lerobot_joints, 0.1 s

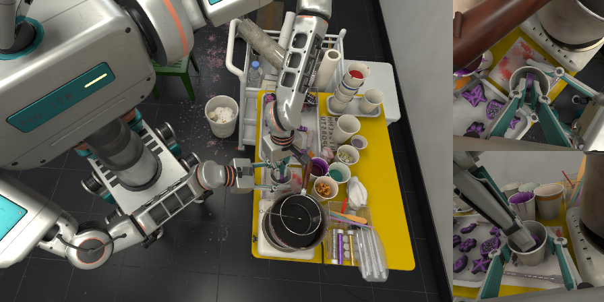R joints 54 -13 -97 72 0 -40 -97, 484 358 42, 50 78 -37, 84 -54 0, 61. L joints -55 122 28 125 -123 50 39, 476 357 58, 24 -7 -97, -29 -96 0, 10. Torso joints 258. Camera 603 49 871, -34 25 -91, 65 76 -3
{"right_j1.pos": 54.2, "right_j2.pos": -13.1, "right_j3.pos": -97.1, "right_j4.pos": 71.9, "right_j5.pos": -0.3, "right_j6.pos": -40.4, "right_j7.pos": -97.4, "right_grip.pos": 42, "left_j1.pos": -54.6, "left_j2.pos": 121.9, "left_j3.pos": 27.9, "left_j4.pos": 124.9, "left_j5.pos": -123.4, "left_j6.pos": 50.1, "left_j7.pos": 39.4, "left_grip.pos": 7, "t1.pos": 257.9}

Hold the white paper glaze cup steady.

{"right_j1.pos": 54.0, "right_j2.pos": -13.1, "right_j3.pos": -97.2, "right_j4.pos": 71.6, "right_j5.pos": -0.7, "right_j6.pos": -40.0, "right_j7.pos": -97.2, "right_grip.pos": 42, "left_j1.pos": -55.4, "left_j2.pos": 122.0, "left_j3.pos": 28.0, "left_j4.pos": 124.6, "left_j5.pos": -124.0, "left_j6.pos": 49.7, "left_j7.pos": 40.0, "left_grip.pos": 5, "t1.pos": 259.8}
